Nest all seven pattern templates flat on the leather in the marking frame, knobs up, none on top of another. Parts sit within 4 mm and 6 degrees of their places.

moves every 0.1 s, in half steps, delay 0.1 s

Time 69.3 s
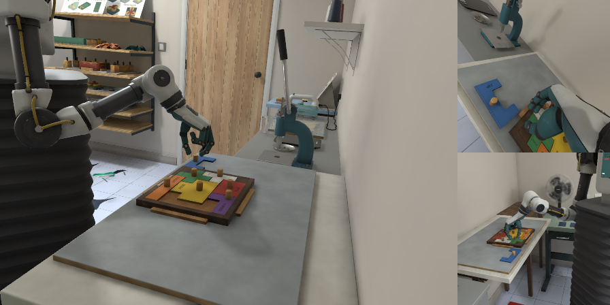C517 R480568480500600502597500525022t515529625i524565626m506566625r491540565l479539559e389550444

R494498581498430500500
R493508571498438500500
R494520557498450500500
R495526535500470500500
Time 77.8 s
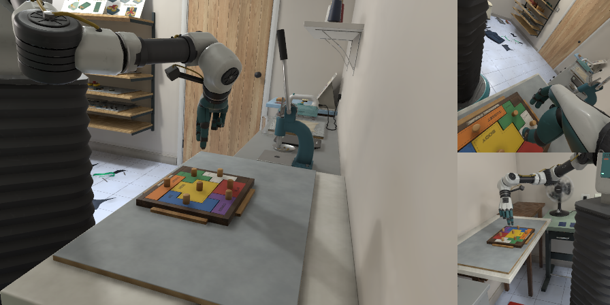C517 R486554458495600501500499600050t515515624i524580626m506579625r491540565l479539559e424502390

R457498595502564498500
R452498585502560500500
R449498575502556500500
R448498564502552498500
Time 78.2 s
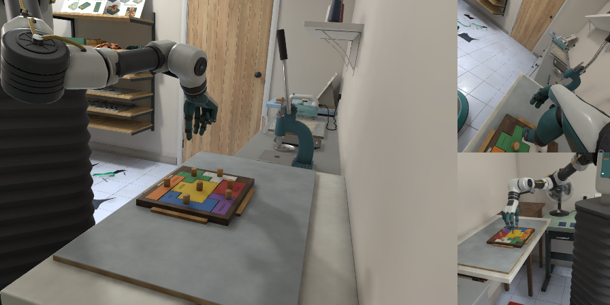C517 R476554476497600504544498590050t515515624i524580626m506579625r491540565l479539559e415516394

R451498549500544498500
R452498543500538498500
R457498536500534500500
R461498530498528500500
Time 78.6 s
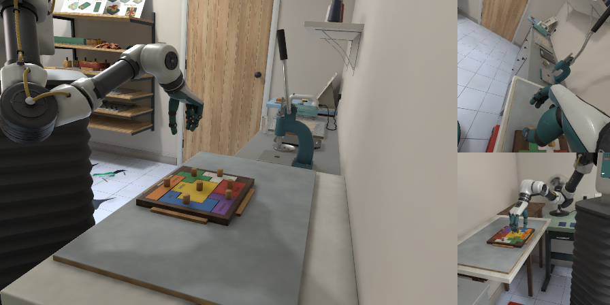C517 R468554483499600505564497577050t515515624i524580626m506579625r491540565l479539559e400539414

R470500521498520500500
hold
hold
R500498500
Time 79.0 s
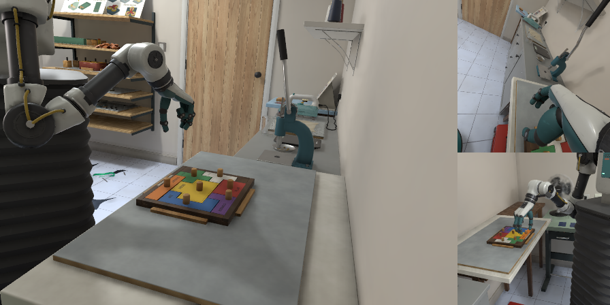C517 R464554486499600505570497571050t515515624i524580626m506579625r491540565l479539559e392546427

hold
hold
hold
hold
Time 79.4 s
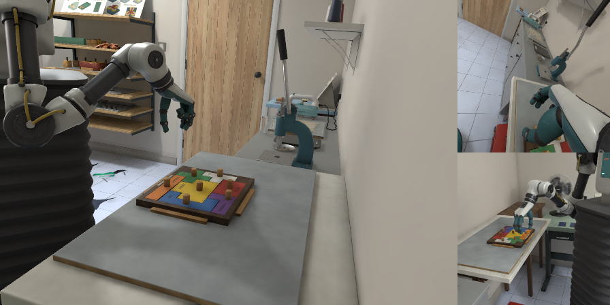C517 R464554486499600505570497571050t515515624i524580626m506579625r491540565l479539559e392546427

hold
hold
hold
hold
